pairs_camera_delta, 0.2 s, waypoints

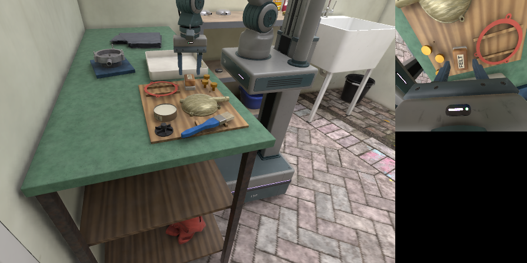R -30 -224 796, -3 80 60, -99 4 -12, 54. Base. Camera 1195, 3 -80 -60

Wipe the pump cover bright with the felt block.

position x=+0 y=+1 z=+0 rotation rx=+0.0 ry=+0.1 rz=+0.1 | base forward=+0 left=+0 turn_left=+0.0
